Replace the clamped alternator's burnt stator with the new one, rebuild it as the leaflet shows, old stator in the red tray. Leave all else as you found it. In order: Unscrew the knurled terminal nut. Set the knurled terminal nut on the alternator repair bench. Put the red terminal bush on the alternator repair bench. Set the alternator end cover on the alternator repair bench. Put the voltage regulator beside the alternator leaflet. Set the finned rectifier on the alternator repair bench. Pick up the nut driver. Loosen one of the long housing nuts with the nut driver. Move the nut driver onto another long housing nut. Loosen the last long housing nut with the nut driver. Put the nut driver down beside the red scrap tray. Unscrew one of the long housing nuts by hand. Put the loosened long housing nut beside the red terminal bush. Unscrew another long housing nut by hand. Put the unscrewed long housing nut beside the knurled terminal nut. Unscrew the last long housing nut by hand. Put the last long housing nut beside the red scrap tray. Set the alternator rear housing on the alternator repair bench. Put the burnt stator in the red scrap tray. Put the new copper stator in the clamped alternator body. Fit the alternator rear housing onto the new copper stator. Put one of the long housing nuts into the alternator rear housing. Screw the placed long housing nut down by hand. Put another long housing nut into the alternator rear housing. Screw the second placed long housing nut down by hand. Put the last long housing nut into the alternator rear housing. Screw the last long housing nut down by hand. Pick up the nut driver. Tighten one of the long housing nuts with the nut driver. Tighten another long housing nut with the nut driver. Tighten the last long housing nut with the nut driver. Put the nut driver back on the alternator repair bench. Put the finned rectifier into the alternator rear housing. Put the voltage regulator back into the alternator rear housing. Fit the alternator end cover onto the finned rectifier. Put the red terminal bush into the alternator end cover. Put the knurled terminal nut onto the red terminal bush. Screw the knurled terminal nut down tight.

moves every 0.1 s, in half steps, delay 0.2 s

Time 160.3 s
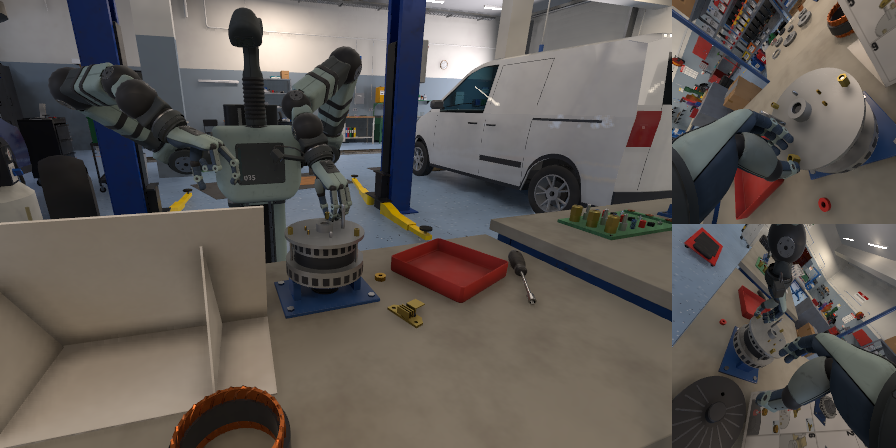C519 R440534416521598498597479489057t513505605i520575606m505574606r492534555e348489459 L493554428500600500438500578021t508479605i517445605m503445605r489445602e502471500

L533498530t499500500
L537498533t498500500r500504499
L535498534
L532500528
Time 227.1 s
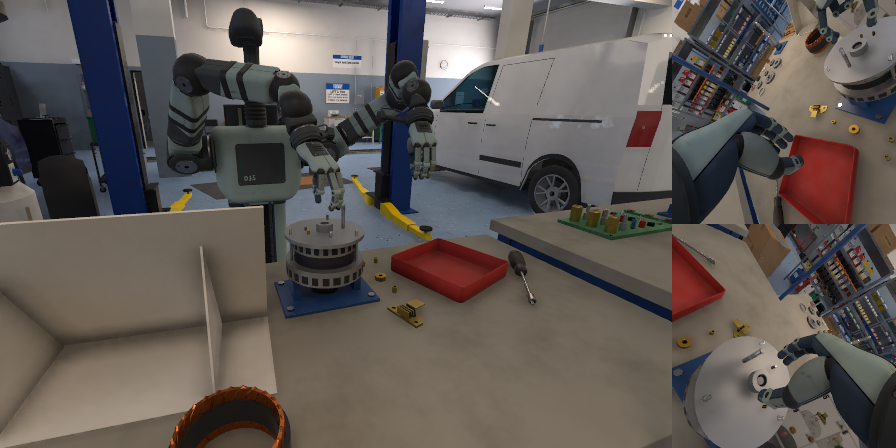C519 R493543413500600500555500417048t513509605i520570606m505570605r492534555e417481462 L545535445499600500494500600021t513477604i518443605m504444605r489444602e548490537

hold
hold
R496516501
R496534499
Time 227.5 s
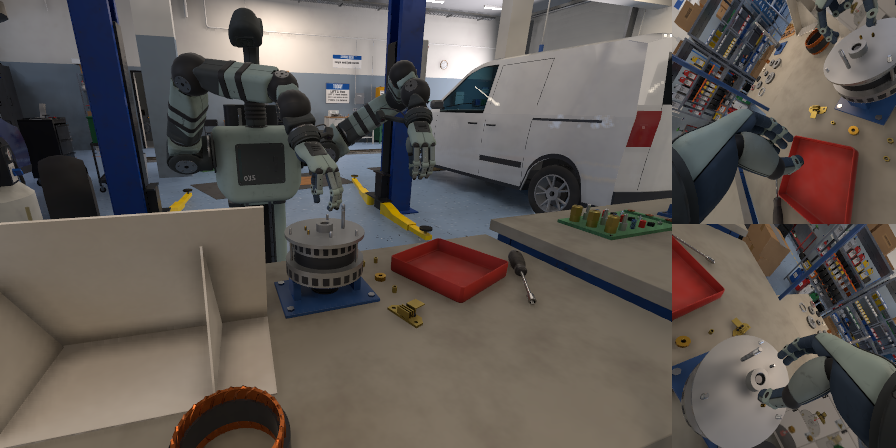C519 R493543413500600500555500417048t513509605i520570606m505570605r492534555e416481461 L544535445499600500494500600021t513477604i518443605m504444605r489444602e548490537

R495542497
R497540496
R498536498
R498528502
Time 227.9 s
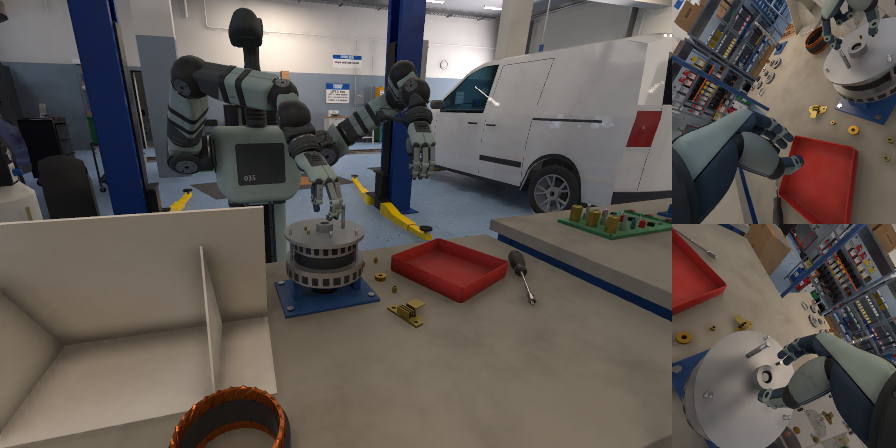C519 R492549412500600500555500417048t513509605i520570606m505570605r492534555e416483459 L544535445499600500494500600021t513477604i518443605m504444605r489444602e548490537

R496516503
hold
hold
Rt500501500i500499500m500498500
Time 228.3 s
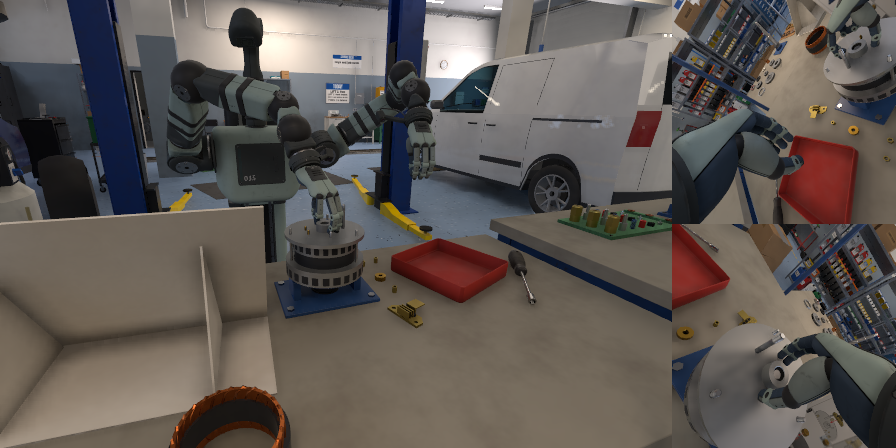C519 R493555412500600500555500417048t513509605i520570606m505569605r492534555e417485458 L544535445499600500494500600021t513477604i518443605m504444605r489444602e548490537

Rt500504500i500495500m500495500
hold
Rt500504500i500495500m499495500
Rt500504500i500495500m499495500
Rt500504500i500495500m500495500
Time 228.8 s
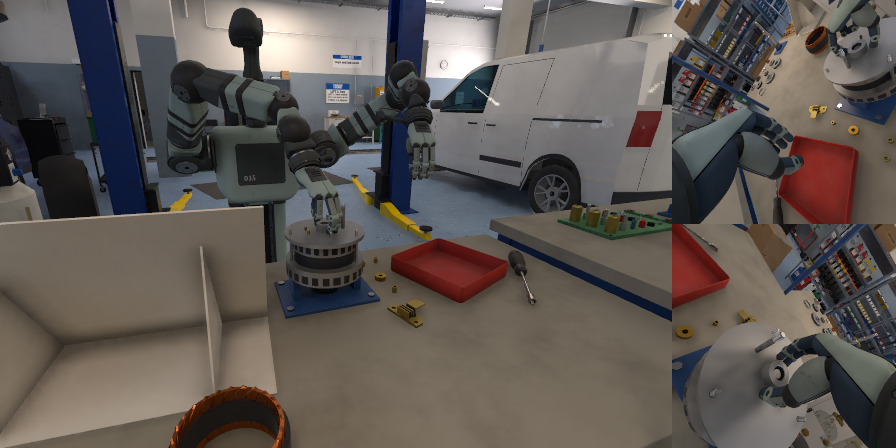C519 R492555412500600500555500417040t513512605i520565606m506565605r492534555e417485457 L544535445499600500494500600021t513477604i518443605m504444605r489444602e548490537

Rt500505500i500494500m500495500
Rt500505500i500494500m500495500
Rt500505500i500499500m500499500
Rt500505499i500497499m500498499
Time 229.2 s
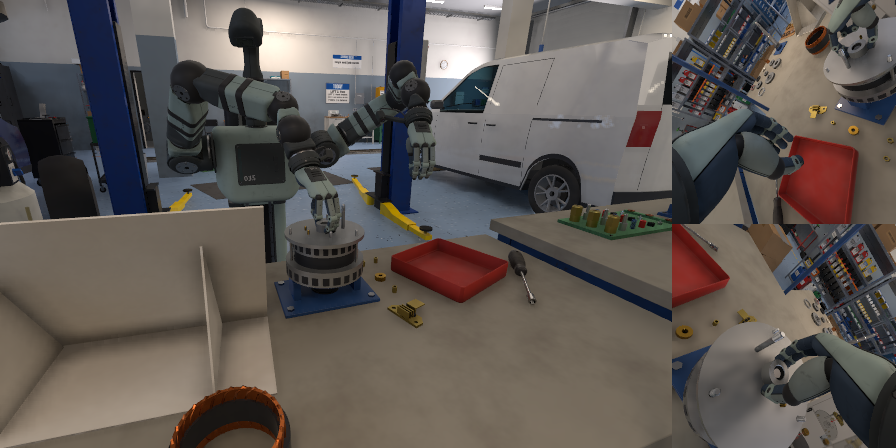C519 R492555412500600500555500417030t513517605i520560606m505559606r492534555e417485457 L544535445499600500494500600021t513477604i518443605m504444605r489444602e548490537

Rt501513497i499493498m500494498r500500498
Rt502520494i499489497m500490496
Rt502521494i499488497m500489496r500500497
Rt502522494i498487497m499488496
Rr500500498
Ri498488497r500500498
Rt502522493r500500498
R496496501
R496486501r500500498
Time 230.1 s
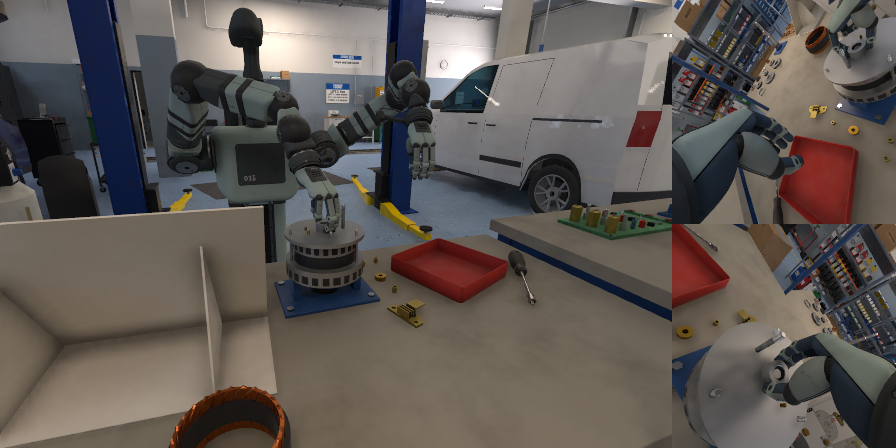C519 R492555412500600500555500417026t513519605i520558606m504557605r492534552e417485457 L544535445499600500494500600021t513477604i518443605m504444605r489444602e548490537

R498476500
R498466502
R496462503r500501499
R496456503 L496498503
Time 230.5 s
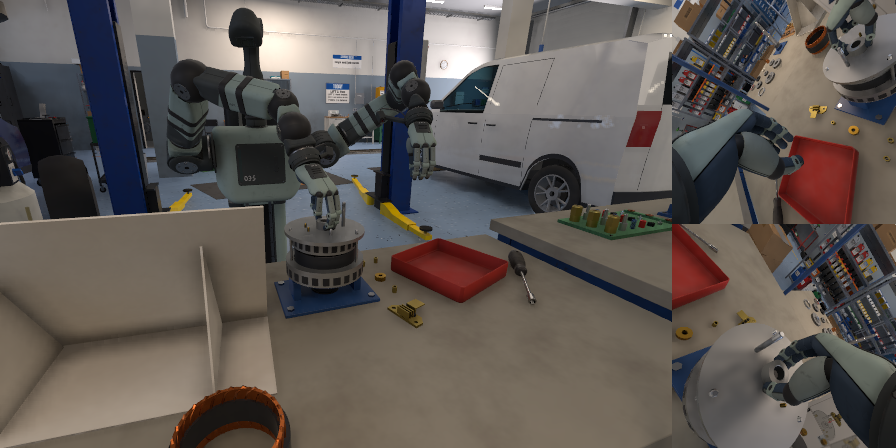C519 R493553412500600500555500417026t513519605i520558606m504557605r492534549e417484458 L544535445499600500494500600021t513477604i518443605m504444605r489444602e548490537

R494446501
R482440500
R460438496500502500500r500501499
R429450492500504500500e442476494
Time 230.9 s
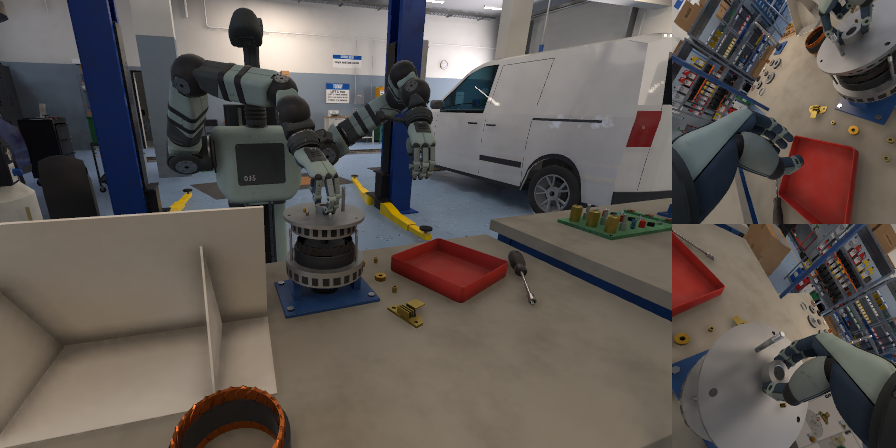C519 R492544412500600500555500417026t513519605i520558606m504557605r492535548e416482461 L544535445499600500494500600021t513477604i518443605m504444605r489444602e548490537

R404462489500504500500e418476488
R389476488500504500500
R387488486500504500500
R391504488500504500500
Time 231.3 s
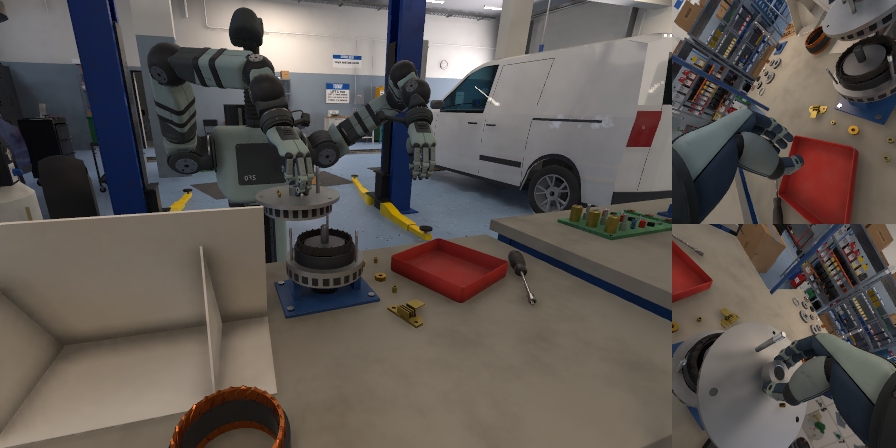C519 R480536410500600500554500416026t513519604i520558606m504557605r492536547e404476461 L544535445499600500494500600021t513477604i518443605m504444605r489444602e548490537

R395518487500504500500
R398530488500506500500
R397538486
R398544488500504500500
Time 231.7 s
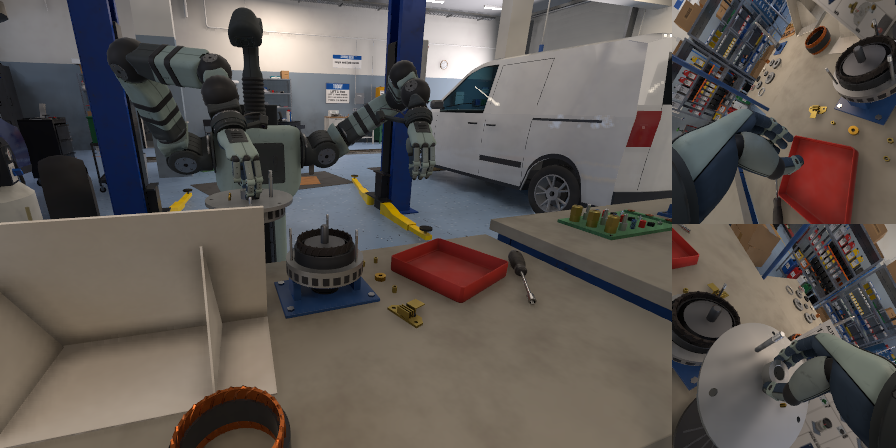C519 R454538407500600500551500414026t513519604i520558606m504557605r492536547e383474459 L544535445499600500494500600021t513477604i518443605m504444605r489444602e548490537

R400546488500504500500
R402546490500504500500
R404546489500504502500e423542495
R403546487500506502500e424546499
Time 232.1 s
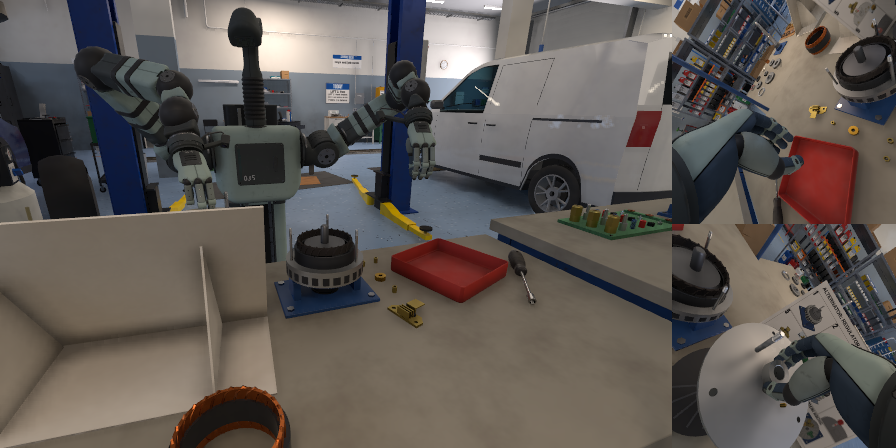C519 R433548404501600500548500412026t513519604i520558606m504557605r492536547e365479459 L544535445499600500494500600021t513477604i518443605m504444605r489444602e548490537

R401548488e426548507
R402548490500504500500
R402546490500504500500
R404546489498506500500
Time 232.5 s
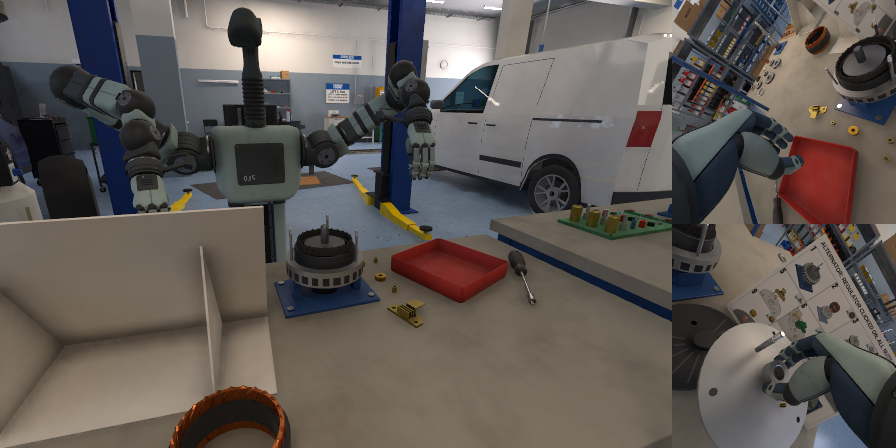C519 R413559402500600501545500411026t513519604i520558606m504557605r492536547e349488459 L544535445499600500494500600021t513477604i518443605m504444605r489444602e548490537

R404546489
R404546489500504500500
R410546490500504502500
R435548493500504502500
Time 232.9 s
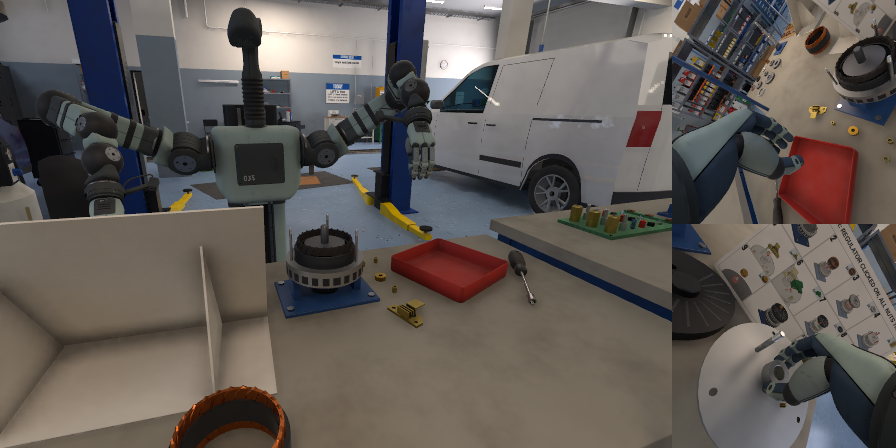C519 R393570399501600500542500409026t513519604i520558606m504557605r492536547e333500464 L544535445499600500494500600021t513477604i518443605m504444605r489444602e548490537

R465548497
R486538501t501521494m501489496r500501500
R498528502t500516496i499490498m501492497
Rt500506499i499497499m500497499r499500500
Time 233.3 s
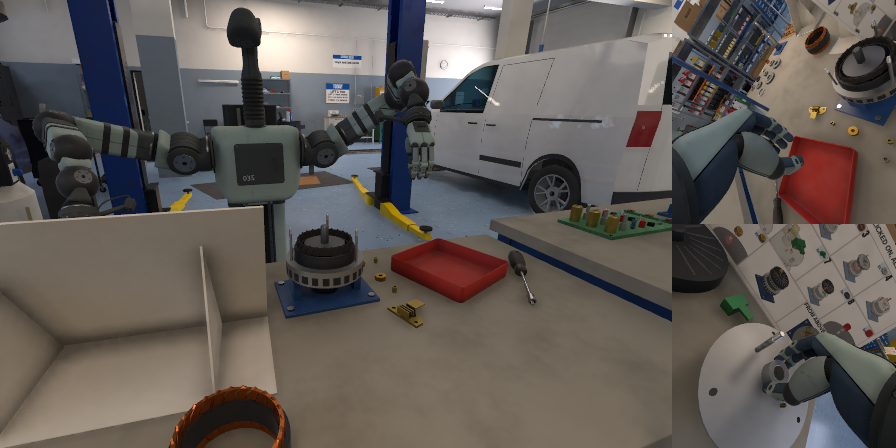C519 R381582398500600500541500409026t513519604i520558606m504557605r492536547e326512468 L544535445500600500494500600021t513477604i518443605m504444605r489444602e548490537

R501500504t501500500i500501500m499500500r500499500
Rm499501500
Rt501500500i500501500
Rt500499500i500501500m500501500
Rt500497500i500503500m500503500
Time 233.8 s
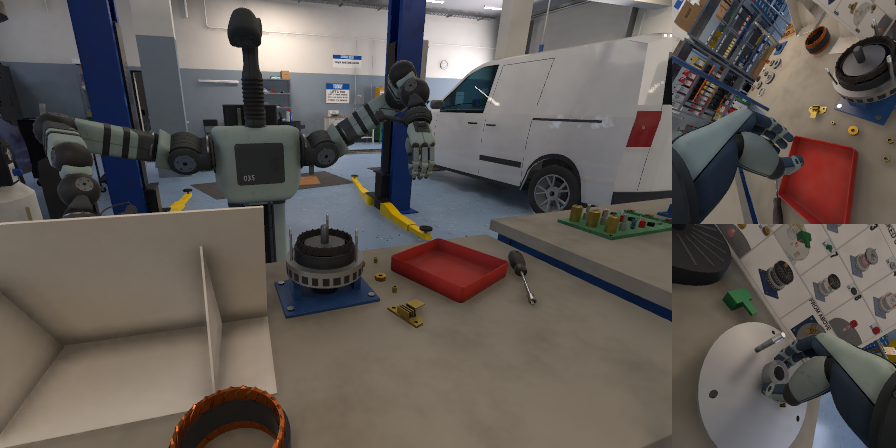C519 R381584398500600500540500409030t513517605i520560606m504559606r492535547e325513468 L544535445499600500494500600021t513477604i518443605m504444605r489444602e548490537

Rt500494499i500506499m500507499r500499502
Rt500493500i500508500m500509500r500499504
Rt500492500i500510500m501510500r500498505
Rm501510500r500499505
Rm501508500r500500504
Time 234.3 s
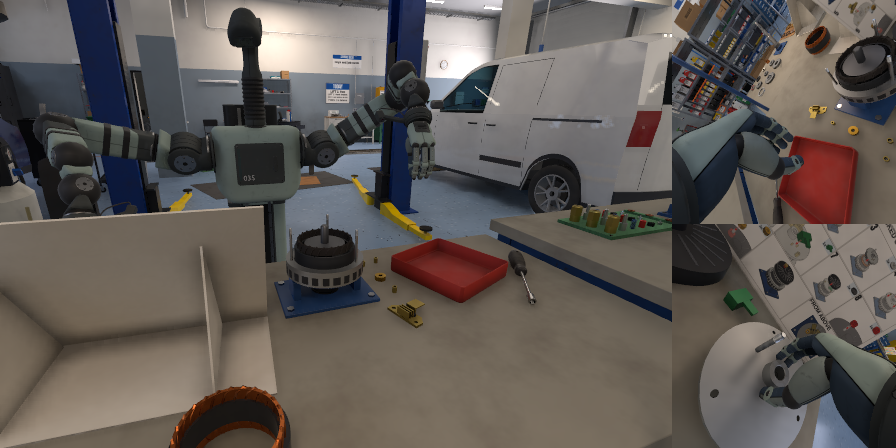C519 R381584398500600500540500409043t513511605i520567606m504565605r492534550e325513468 L544535445499600500494500600021t513477604i518443605m504444605r489444602e548490537

Rm501507500
Rr500500502
Rm500504500r500500501
hold
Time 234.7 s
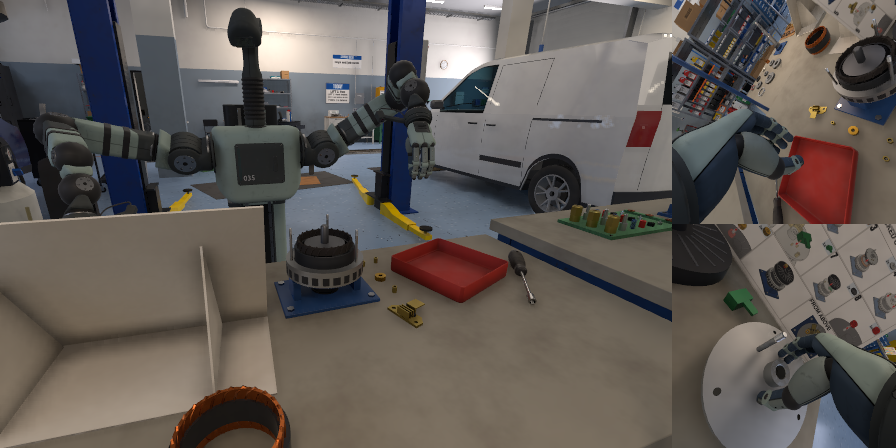C519 R381584398500600500540500409054t513507605i520572606m506573605r492534555e325513468 L544535445499600500494500600021t513477604i518443605m504444605r489444602e548490537

Rm499503500
hold
Rm499502500
Rm499501500
R500496500
R500478502
R498454502m499500501
R501430504498490498500m500499501e492500512
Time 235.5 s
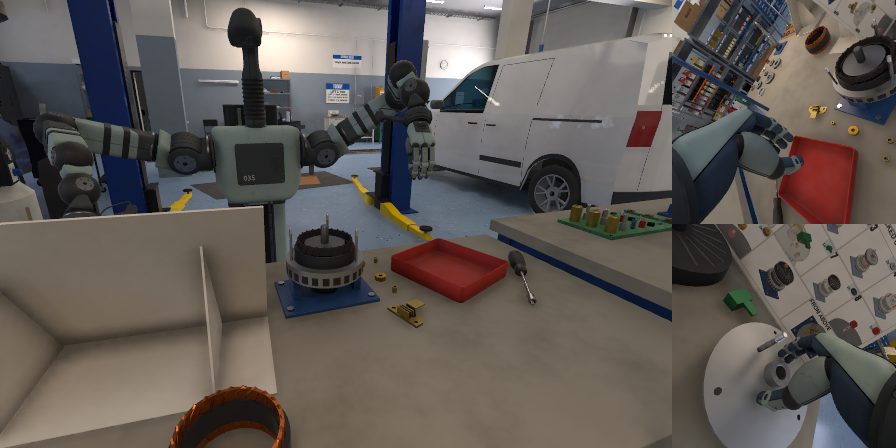C519 R381584398500600500541500409054t513506605i520572606m505574605r492534555e325513468 L544535445499600500494500600021t513477604i518443605m504444605r489444602e548490537

R506416507495480497500m500498500e490514510
R523422512495472497500e496506503
R544436517495466497500
R563446520495464497500
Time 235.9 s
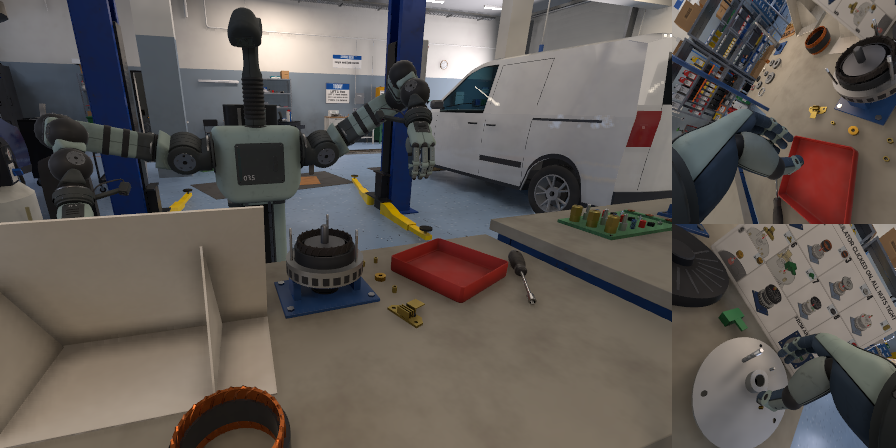C519 R382569398502600498549497413054t513506605i520572606m505573606r492534555e324514470 L544535445499600500494500600021t513477604i518443605m504444605r489444602e548490537

R572450522495464495500
R575454526495464495500
R577456527495464495500
R577456527495464495500
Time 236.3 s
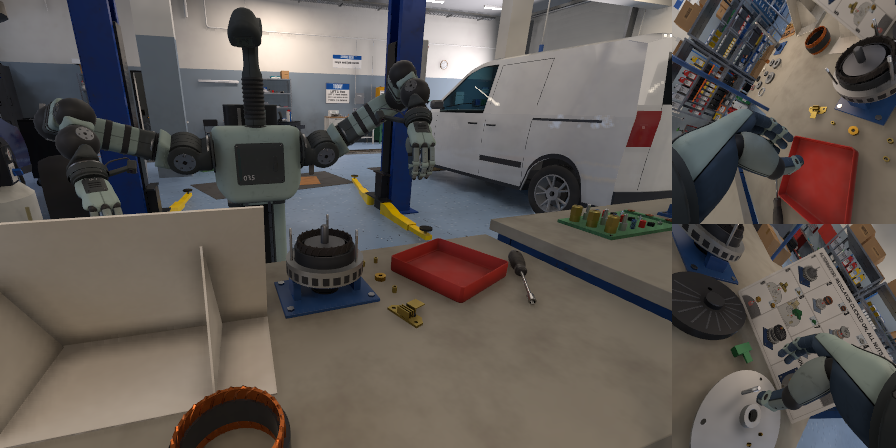C519 R395558402505600495569493428054t513506605i520572606m505573605r492534555e326509469 L544535445499600500494500600021t513477604i518443605m504444605r489444602e548490537

R579458525494464493500
R579458525496464493500
R577458525496464493500
R577456525496464493500
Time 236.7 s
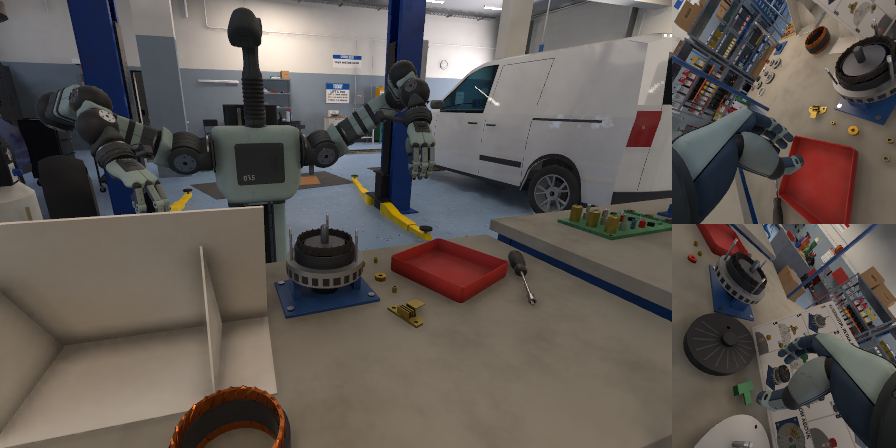C519 R412549407511599493585488449054t513506605i520572606m505573605r492534555e331501466 L544535445499600500494500600021t513477604i518443605m504444605r489444602e548490537

R577458525498464492500
R574458524498466492500e543480473
R568462521499468494500e541486473
R551472518499476494500e534488479
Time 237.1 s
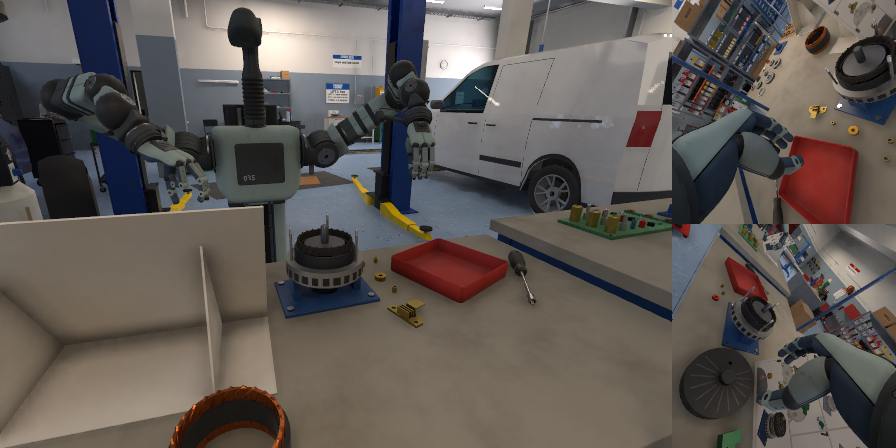C519 R427541411516599495594483470054t513506605i520572606m505573605r492534555e340495462 L544535445500600500494500600021t513477604i518443605m504444605r489444602e548490537

R535480513499484496500e524490487
R516488507
R503496504
R498498500500500498500
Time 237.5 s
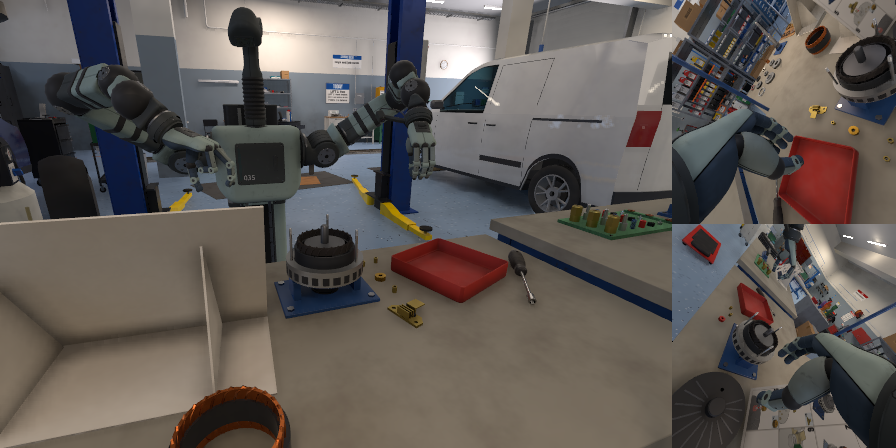C519 R438535414520598497597479488054t513506605i520572606m505573605r492534555e347492457 L544535445499600500494500600021t513477604i518443605m504444605r489444602e548490537

hold
hold
hold
hold
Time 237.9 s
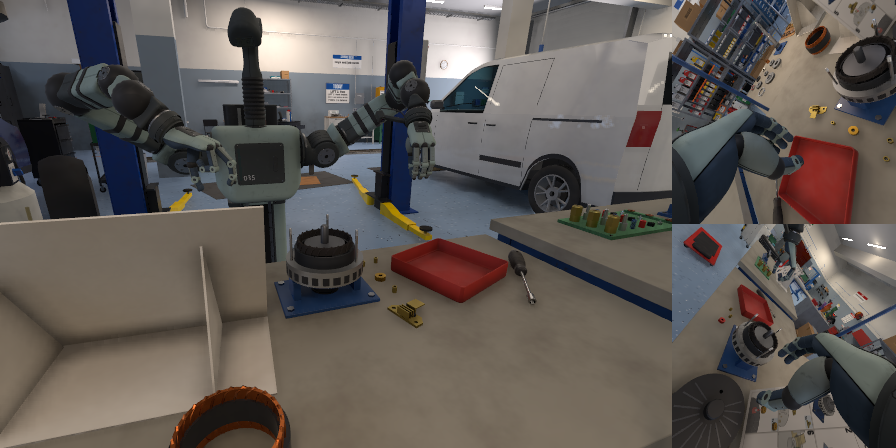C519 R439534414521598498597479489054t513506605i520572606m505573605r492534555e347492457 L544535445499600500494500600021t513477604i518443605m504444605r489444602e548490537

R501500504
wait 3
Lt500501500i500499500
Lt500508502i499491502m500506497r500504498
Lt499518502i497481502m501516482r501516487
Lt500528500i496472499m501518468r502524469
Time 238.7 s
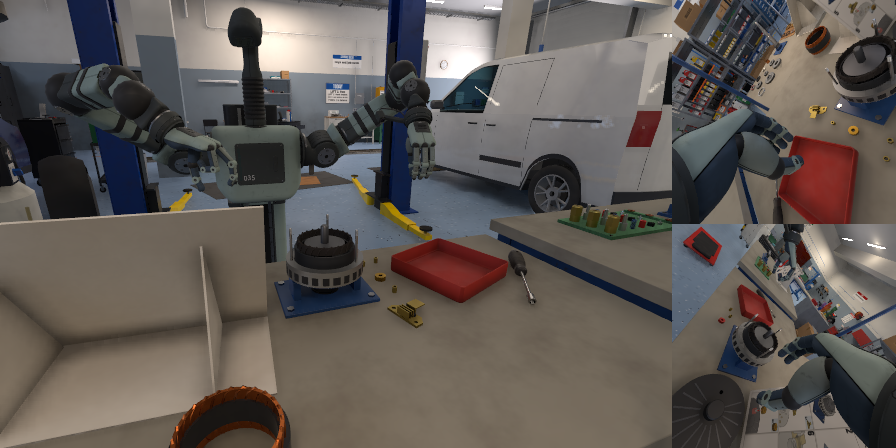C519 R439535414521598497597479489054t513506605i520572606m505573605r492534555e347492457 L544535445499600500494500600022t513478604i518443605m504444605r489444602e548490537

Lt500523498m500510466r502517461
Lt500516497i497486496m500504479r501505471
Lt500508498r500498485
Lm501501495r500500493
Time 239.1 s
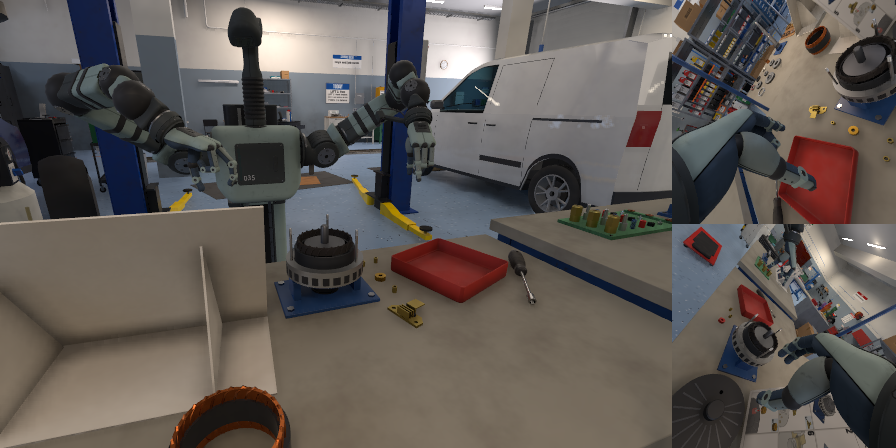C519 R439535414521598497597479489054t513506605i520572606m505573605r492534555e347492457 L544535445499600500494500600051t512503605i515417606m504462574r491467572e548490537

Lr500500496
Ri499501500m500499500
Rt500496500i498505500m500489497
Rt500490500i496511500m499472483
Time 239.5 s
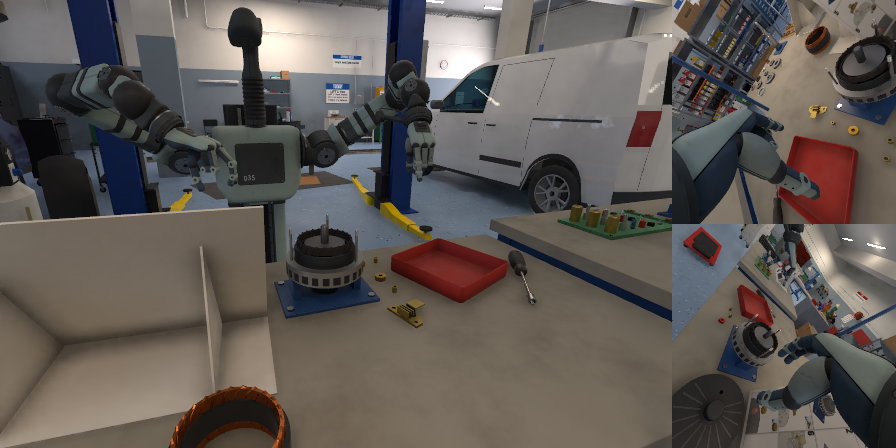C519 R439535414521598497597479489054t513506605i520572606m505573605r492534555e347492457 L544535445499600500494500600059t512511603i513415605m505463563r491466556e548490537

Rt500486499i494514499m500467467
Rt500487498i495511498m501477466
Rm501491478
Rt500496499
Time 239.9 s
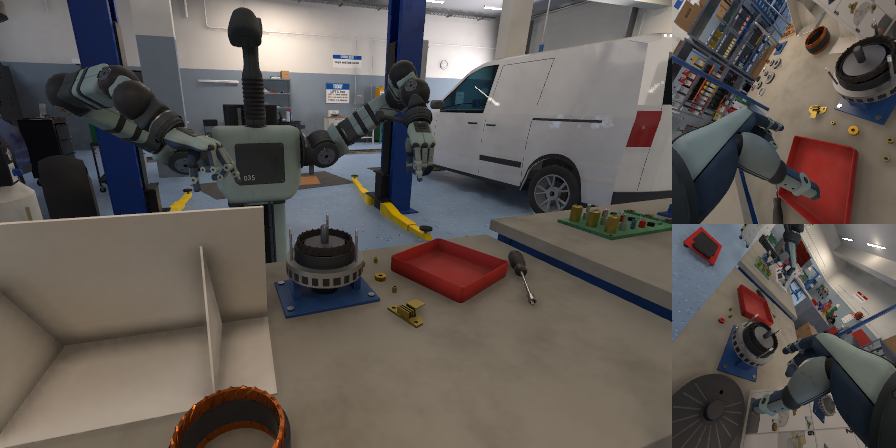C519 R439535414521598497597479489056t513495604i515586605m504541581r492534555e347492457 L544535445499600500494500600059t512511603i513415605m505463563r491466555e548490537

Ri499500500m500499495
Rm500500496
hold
hold
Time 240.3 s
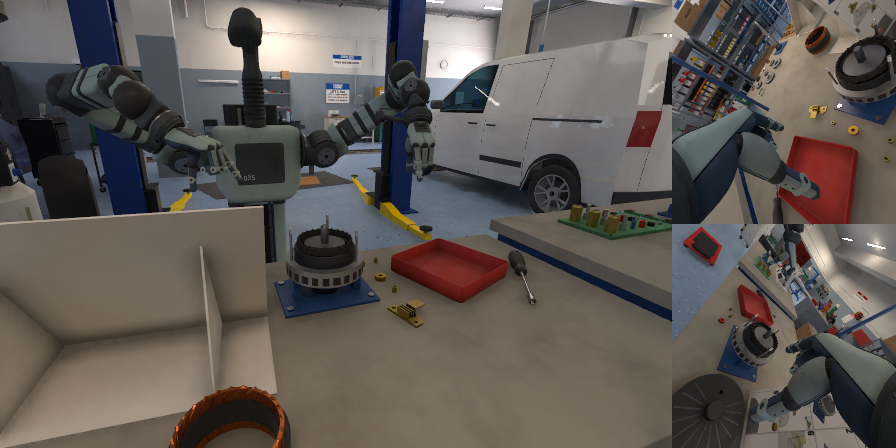C519 R439535414521598497597479489061t513489603i513589604m505536566r492534555e347492457 L544535445499600500494500600059t512511603i513415605m505463563r491466555e548490537

R515504503493500504500t500509502i500497501 L493500497499508496500t500493501i499503500
R535510503485498507500t500512502i500494502 L486504491500516492500t500489501i499506500
R556516503478496511500t500514501i500491501 L479506486500524490500t500487501i500508500
R570522502472496512500t500512500i500490501 L476508482500530490500t500488500i500506499
R578526502466498513500t500510500i500490500 L472510481498532488500t500489500
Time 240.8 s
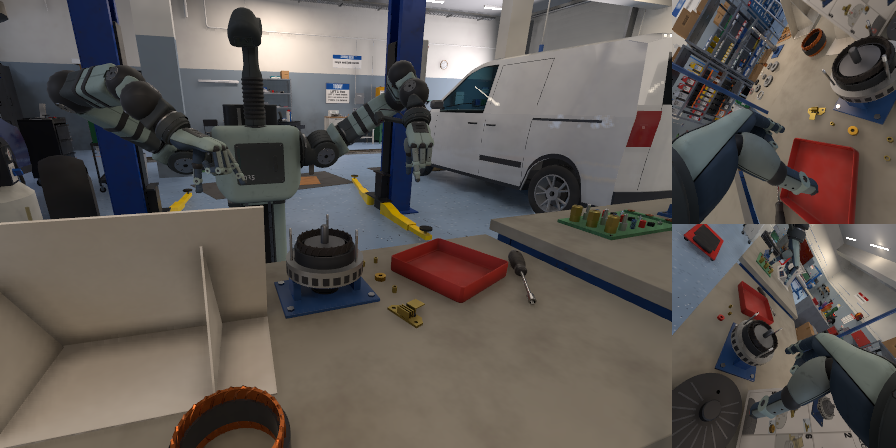C519 R441535414519598494597480490056t513493604i513587604m505536563r492534555e350490456 L543535444501600500498500600054t512507604i513418606m505463563r491466555e548489536

R580526504464498514500t500510500i500490500 L471508479497534486500t500489500i500505499
R578526504464496514500t500511500i500490500 L469508480495534487500t500489500i500507500
R577526505466496511500t500511500i500490500 L469508480496534489500t500490500i500510500
R574524503467498509500t500509500i500490500e591490494 L469508480496534489500t500491500i500511500
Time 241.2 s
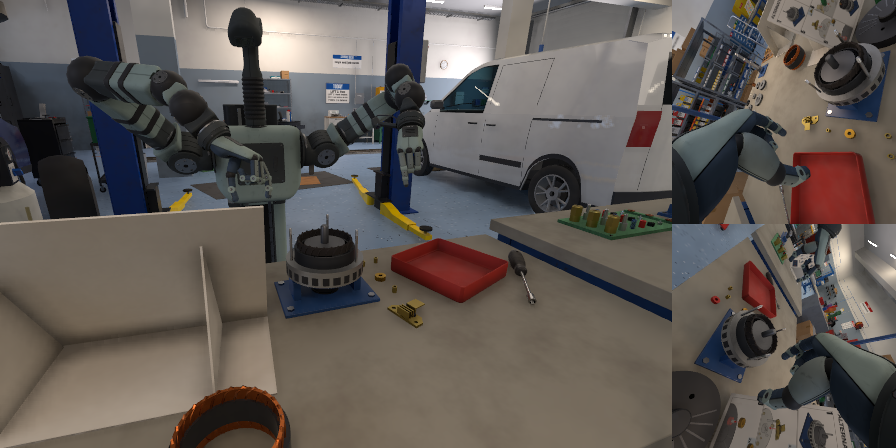C519 R458541413509595471599489496032t513510605i513573606m505536563r492534555e366483454 L538537439511599498523500597033t513490604i513427605m505463563r491466555e547488532

R568522502469498508500t500508500i500489500 L469508480494536489500t500491500i500511500
R551518502475498507500t500503500i500493500 L469508480493536487500t500498500i500506500
R535512503483498506500t500504500i500493500 L469508480493534487500t500497499i500506499m500500499
R515506501t500503499i500495499 L469508480492534489500t500501500i500502500
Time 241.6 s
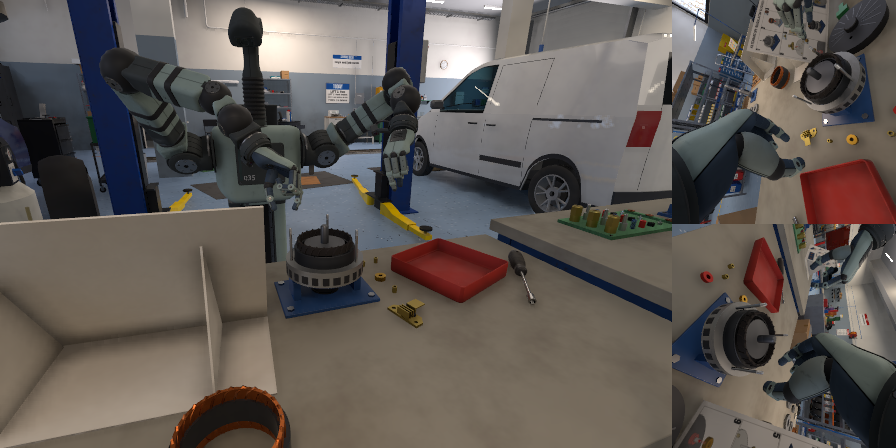C519 R472545413503588452600496500016t513520605i513562606m505536563r492534555e384480453 L533539435517598492543500590017t513480605i513438606m506463563r491466555e546488528

Rt500510497i501489497m500500498r500500499 L467508480490534490500t500497500i500504500
Rt500501500i500499500m500501500r500500501 L469508480490534490500t500497499i500505499
L469508480490536492500t500500501i500502500m500500501
Rm500500501r500500501 L472510481490536492500t500501500e501512475
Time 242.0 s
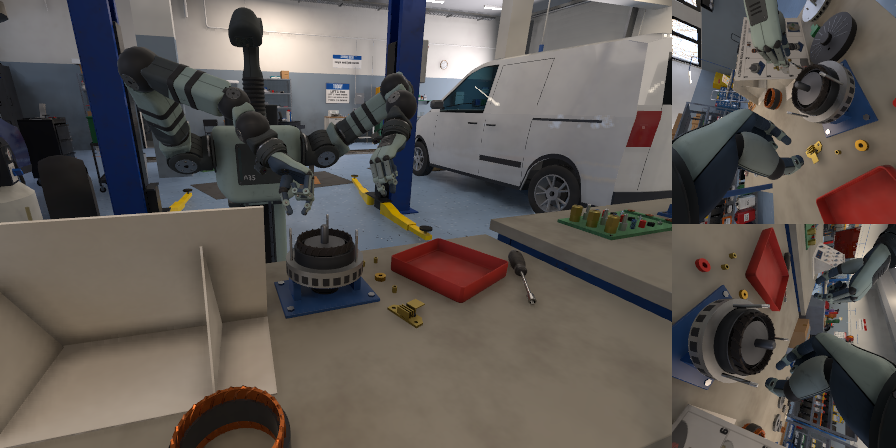C519 R479548412501582443600500501005t513527604i513552605m505536562r492534555e391479454 L526541430522596480567500574011t513477604i513444606m506463562r491466555e545488525

L474510481488534492500t500496499i500504499m499500500e501514475
L472510481488534492500t500498500i500501500e499512476
L472508481489534494500t500496499i500504499
L471508479489534494500t501493498i501507498m500500498r500500498
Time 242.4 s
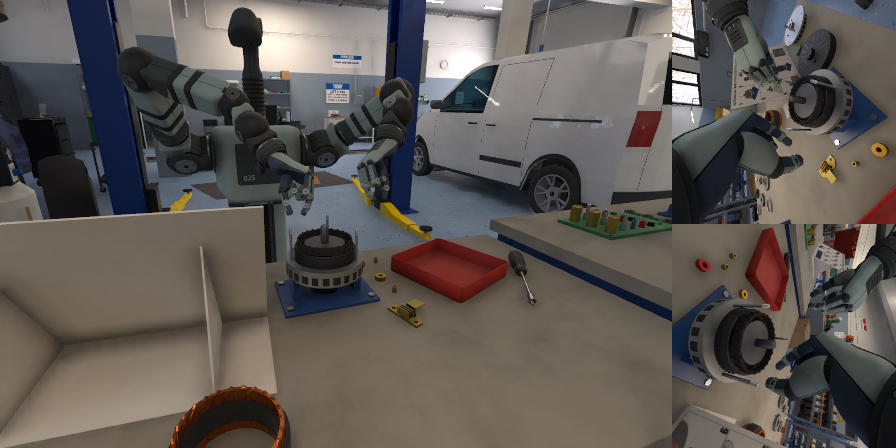C519 R479548412501582443600500501007t513526605i513553606m505537563r492534556e391479454 L520544425521592468584500554007t513476604i513447605m505463562r491466555e545490520

L471508479487534495500t500501500i500498500m500500501r500501500
L472510481487534495500r500500501
L474510481487534497500m500500501r500500501
L476510482487532498500
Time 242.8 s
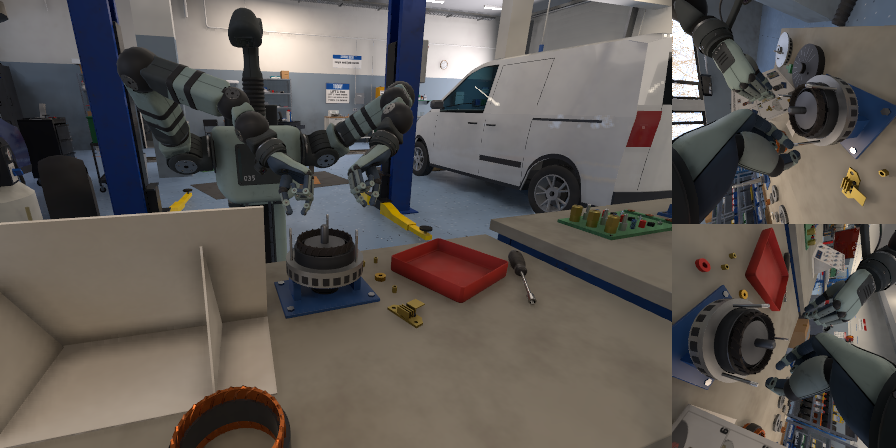C519 R479548412501582443600500501007t513526605i513553606m505537563r492534556e391479454 L514546420515588455595500532000t513470603i514453604m505463561r491466554e544491516

L478508484489530498500
L481504488491524498500
L484504491494516499500
L491502496496508501500
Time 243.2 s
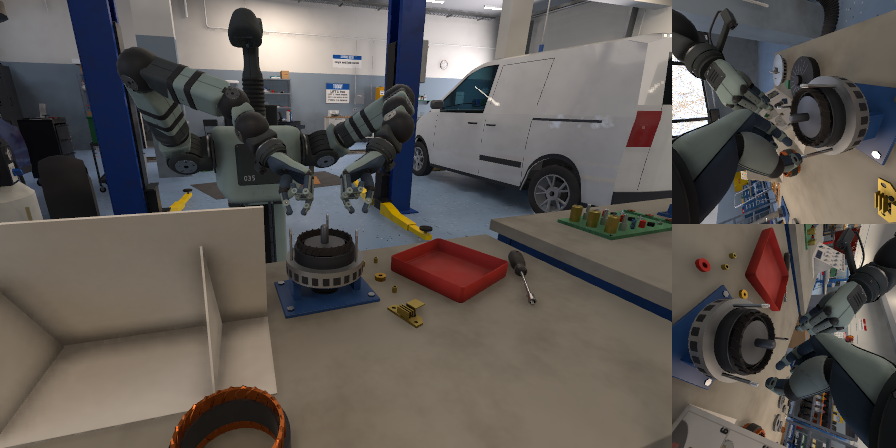C519 R479548412501582443600500501007t513526605i513553606m505537563r492534556e391479454 L509548415504584445600500508006t513474604i513448605m505463562r491466555e543493510

hold
hold
hold
hold
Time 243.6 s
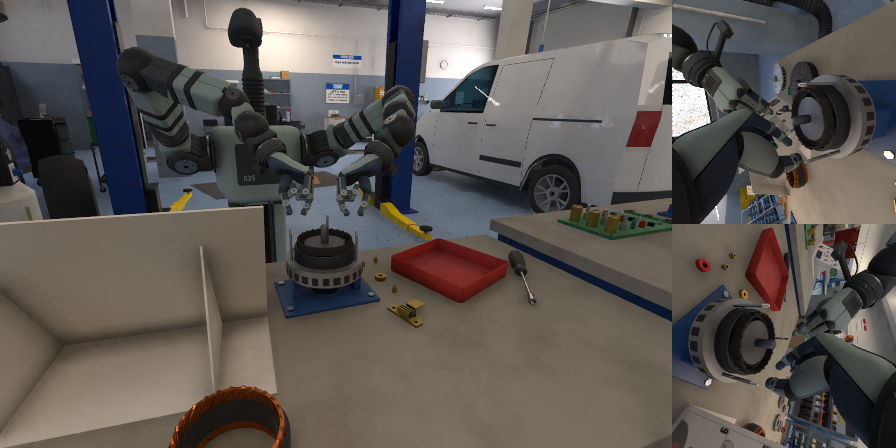C519 R478548412501582443600500501007t513526605i513553606m505537563r492534556e391479454 L507548414500582443600500500006t513474604i513448605m505463562r491466555e543494508

R498516502 L496514501
R499534504 L496532501
R499548506 L498544500
R499548506 L498546500
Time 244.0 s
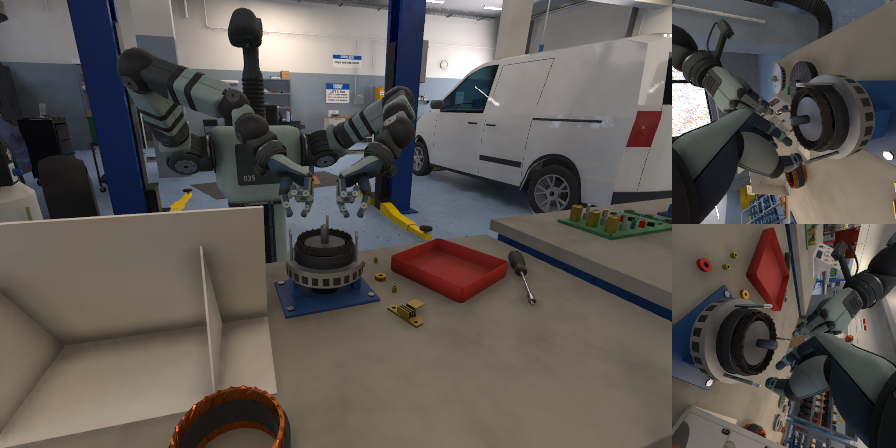C519 R478550413501582443600500501007t513526605i513553606m505537563r492534556e391480454 L507550414500582443600500501006t513474604i513448605m505463562r491466555e543495508

R499542504 L498540500
R498532502 L498532502
R498526502 L496524503
R498522502 L496522503
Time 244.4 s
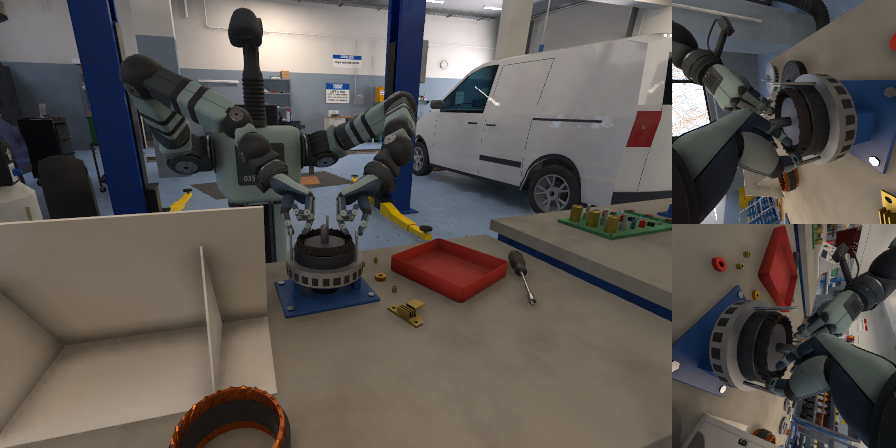C519 R479560413501582443600500501007t513526605i513553606m505537563r492534556e393483451 L507560414500582443600500501006t513474604i513448605m505463562r491466555e544498506

R498514500 L498514500
R496508501498500500500 L498504500
Ri500501500
Rt500502500i500498500
